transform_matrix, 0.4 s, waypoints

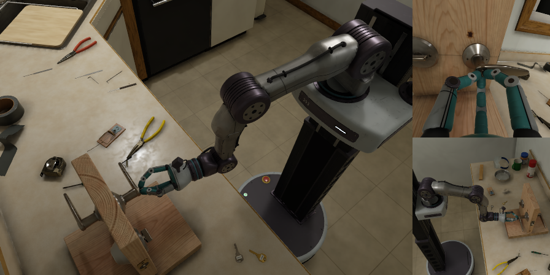R 611 -121 164, 98 -22 -1, -21 -90 -38, 1, tips 0 -7 121, 10 6 121, -3 1 121. Camera 690 249 876, -35 -46 -81, -80 60 1
matrix: -0.072 -0.206 0.976 0.611 -0.371 -0.903 -0.218 -0.121 0.926 -0.378 -0.012 0.164; gripper: 0.001; thumb: 0.000 -0.007 0.121; index: 0.010 0.006 0.121; middle: -0.003 0.001 0.121

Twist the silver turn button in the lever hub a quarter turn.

matrix: -0.191 -0.114 0.975 0.610 -0.864 -0.453 -0.222 -0.122 0.467 -0.884 -0.012 0.167; gripper: 0.000; thumb: 0.000 0.003 0.116; index: -0.003 -0.001 0.113; middle: 0.011 -0.006 0.112
